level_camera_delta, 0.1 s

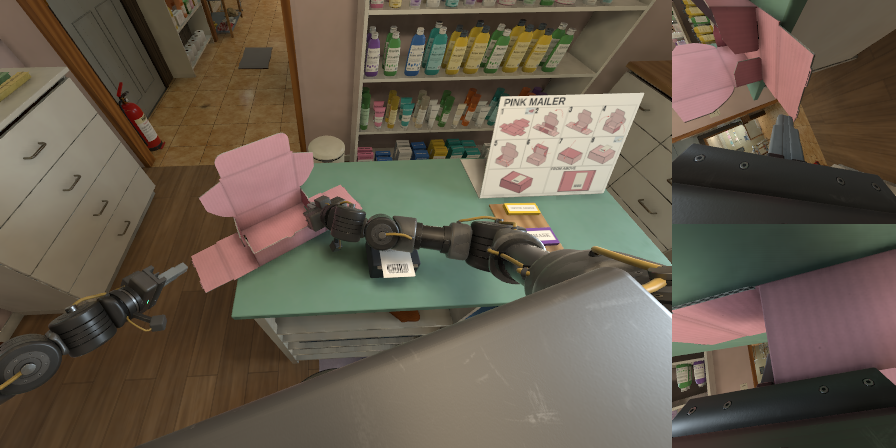R -70 608 501, -47 54 69, -83 -2 -56, 3. L -390 604 294, 33 49 81, -57 79 -24, 0. Base. Camera 658, 0 81 58, 100 0 0

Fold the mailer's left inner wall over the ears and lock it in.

R503490501496500506497 L481509501497488492501 B500500500
